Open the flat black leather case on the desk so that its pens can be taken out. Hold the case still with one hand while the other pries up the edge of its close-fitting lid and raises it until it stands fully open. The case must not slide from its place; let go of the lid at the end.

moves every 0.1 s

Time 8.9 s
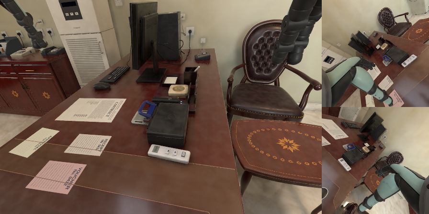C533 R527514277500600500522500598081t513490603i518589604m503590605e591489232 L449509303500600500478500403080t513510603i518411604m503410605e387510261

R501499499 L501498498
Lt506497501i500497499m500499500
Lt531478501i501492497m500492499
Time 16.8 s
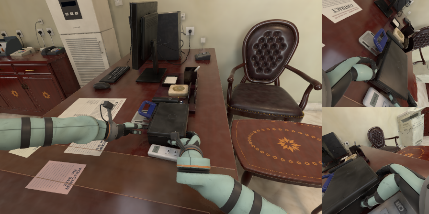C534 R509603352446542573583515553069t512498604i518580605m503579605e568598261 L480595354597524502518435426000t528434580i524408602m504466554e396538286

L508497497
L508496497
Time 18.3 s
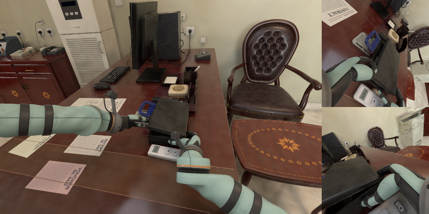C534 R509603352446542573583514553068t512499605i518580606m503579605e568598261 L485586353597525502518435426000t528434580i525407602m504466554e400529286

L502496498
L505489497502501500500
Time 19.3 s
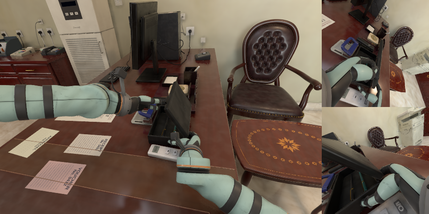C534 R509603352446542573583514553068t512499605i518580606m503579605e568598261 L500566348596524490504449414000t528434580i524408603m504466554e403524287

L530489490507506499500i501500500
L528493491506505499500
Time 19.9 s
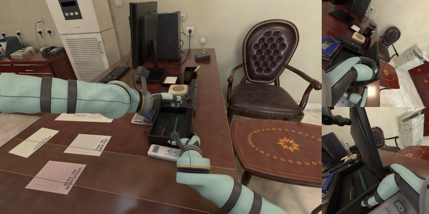C534 R508603352446542573583514553067t512499605i518580606m503579605e568598261 L515563344596524483494459409000t528434580i524408602m504466554e414519291

L507500497502501500500
L505500497
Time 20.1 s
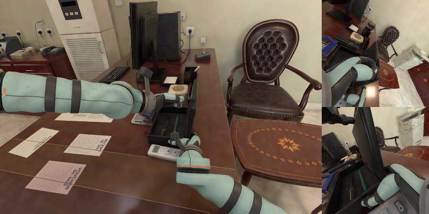C534 R508603352446542573583514553067t513499604i518580606m503579605e568598261 L516564344595524482493460408000t528434580i524408602m504466554e416519291

L504499496
hold
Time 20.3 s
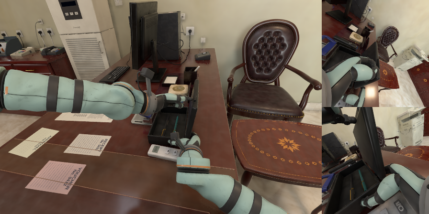C534 R508603352446542573583514553067t513499604i518580606m503579605e568598261 L517564344595524482493461408000t528434580i524408601m504466554e417517291

hold
Rt501504501i499496500m500499500 Li500500501
hold
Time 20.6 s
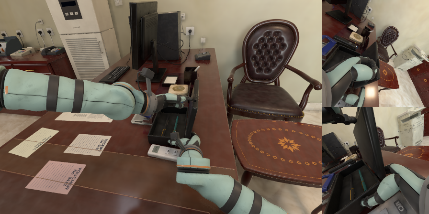C534 R508603352446542573583514553067t513499604i518580606m503579605e568598261 L517564344595524483493461408000t528434580i524408601m504466554e417517291

L502499497
L502500496
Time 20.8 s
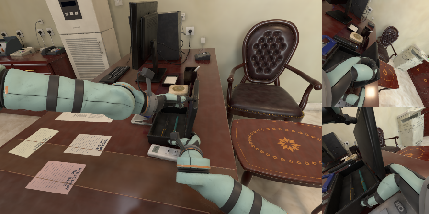C534 R508603352446542573583514553066t513499605i517579605m503578605e568598261 L517564344595524483493461408000t528434580i524408602m504466554e417517291

hold
L501499497i500499500
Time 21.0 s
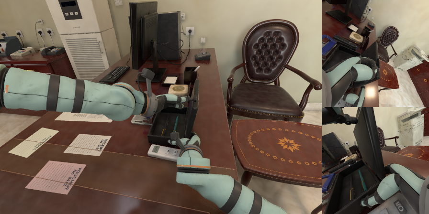C534 R508603352446542573583514553066t513500605i517579605m503578605e568598261 L517564343595524483493461408000t528434580i525407602m504466554e418516291

hold
Li500499499
Rt500502500i500498500 L496498498
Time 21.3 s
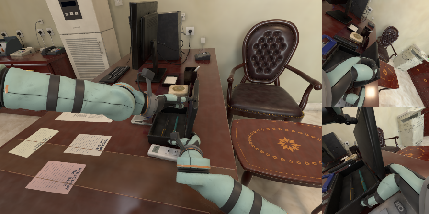C534 R508603352446542573583514553066t513500605i517579605m503578605e568598261 L517564343595524483493461408000t528434580i525406602m504466554e418516291

Rt500499500i500499500 L487497498499499500500
Ri500501500m500501500 L477496498497498500500i499501500e473520497
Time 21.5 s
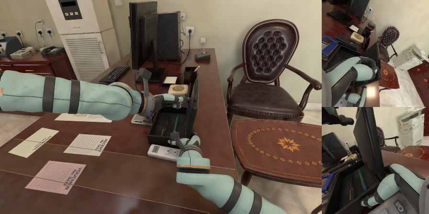C534 R508603352446542573583515553067t512499605i517579605m503578605e568598261 L514564344596524483494460408000t528434580i525406601m504466554e414518290

Rt500498500i500502500m500502500 L470495498496498500500e468523494
R502497496499500499500t500498500i500503500m500503500e500503498 L465494497496498501500e467521490
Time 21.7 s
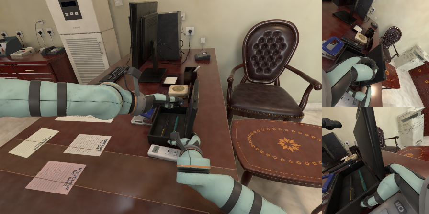C534 R508603352446542573583514553069t512498605i517580605m503579605e568598261 L507563344596524484496457410000t528434580i524407601m504466554e407522288

R507495491497499498500t500497500i500504500m500504500e501508494 L465494495497498501500
R513489485494497496500t500493499i500506500m500510500e503511491 L466495494497498501500
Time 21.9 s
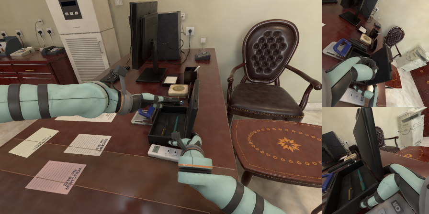C534 R510602350446545571583514554072t512496604i517582605m503581605e569600260 L499562343596524485498455411000t528434580i524407601m504466554e400525284

R519482480491495494500i500506500e508507493 L466495493496498501500
R519476478490494492500i501505499e509499499 L466494492496498500500
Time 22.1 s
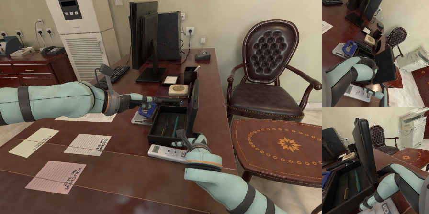C534 R514599346446552566582514556081t512492604i517587605m503587606e570602258 L491561342596524487500452412000t528434580i524407601m504466554e393527280

R517470480489494491500t501498499e506492505 L466494491496498500500
R513467483489494492500e500487510 L468495491496498501500
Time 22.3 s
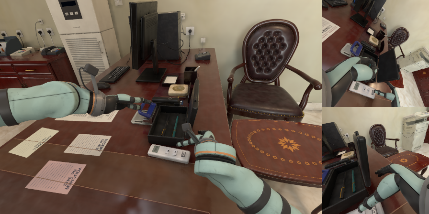C534 R518593341447560559580514558081t512490603i518588605m503589605e571600259 L484560341596524488501450414000t528434580i524407601m504466554e388528275

R511466486489494492500e494485512 L473496492497498501500
R509469489490495493500t500499500e491484513 L480496493498499500500
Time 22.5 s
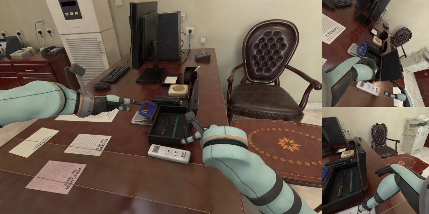C534 R520587338448568552578514561081t513490603i518588605m503589605e571598261 L477560339596524489503448415000t528434580i524407601m504466554e384529271

R506474491492496495500 L485496494498500500500
R503482495495497496500 L491497496
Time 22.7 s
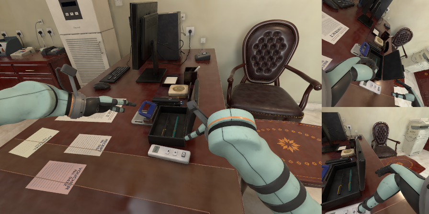C534 R522582336449573546577515562081t513489603i518588604m503589605e569595264 L474559338597524489503446416000t528434580i524407601m504466554e382529268

R501491497
L501498498500500501500
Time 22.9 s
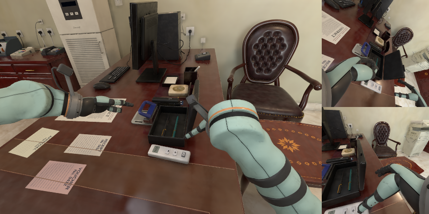C534 R522580336450575544576514563081t513489603i518588604m503589605e568594264 L472559338597523489503446416000t528434580i524407601m504466554e382529267

R501498499
hold
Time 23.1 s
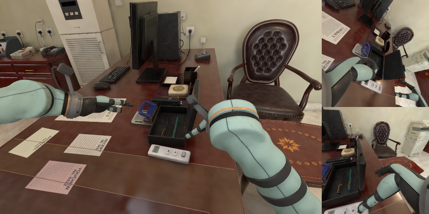C534 R522580336450575544576514563081t513489603i518588604m503589605e567594264 L473559338596524489504446416000t528434580i524407601m504466554e382529267

hold
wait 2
L501498500
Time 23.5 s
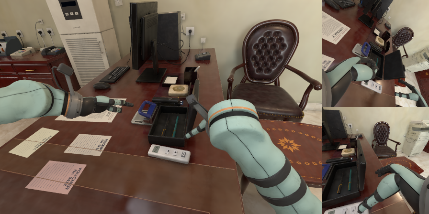C534 R522580336450575544576514563081t513489603i518588604m503589605e567594264 L473559338596524489504446416000t528434580i524407601m504466554e382529267

hold
hold
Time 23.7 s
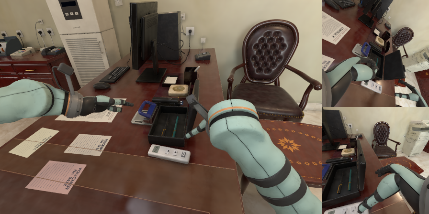C534 R522580336450575544576514563081t513489603i518588604m503589605e567594264 L473559338596524489504446416000t528434580i524407601m504466554e382529267

L500498499
hold
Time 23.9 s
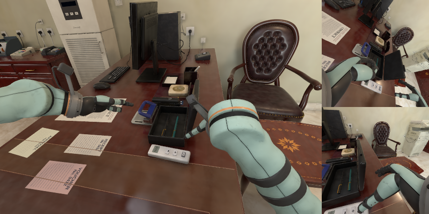C534 R522580336450575544576514563081t513489603i518588604m503589605e567594264 L472559338596524489504446416000t528434580i524407601m504466554e382529267

hold
hold
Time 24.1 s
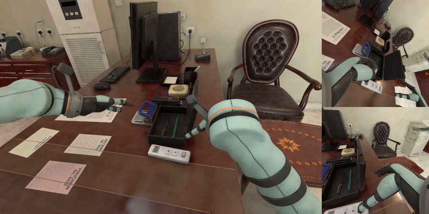C534 R522580336450575544576514563081t513489603i518588604m503589605e567594264 L472559338596524489504446416000t528434580i524407601m504466554e382529267

hold
hold
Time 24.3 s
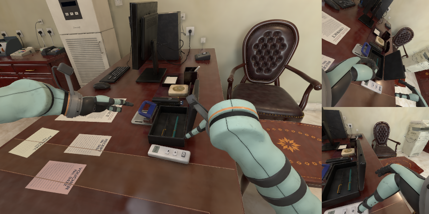C534 R522580336450575544576514563081t513489603i518588604m503589605e567594264 L472559338596524489504446416000t528434580i524407601m504466554e382529267

hold
hold
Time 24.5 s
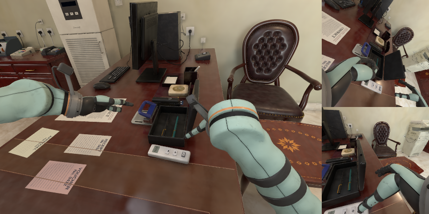C534 R522580336450575544576514563081t513489603i518588604m503589605e567594264 L472559338596524489504446416000t528434580i524407601m504466554e382529267

hold
hold
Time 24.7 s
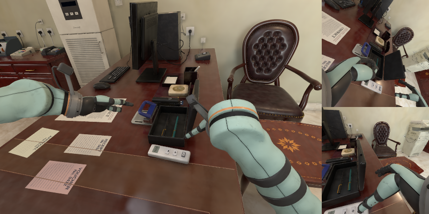C534 R522580336450575544576514563081t513489603i518588604m503589605e567594264 L472559338596524489504446416000t528434580i524407601m504466554e382529267

done
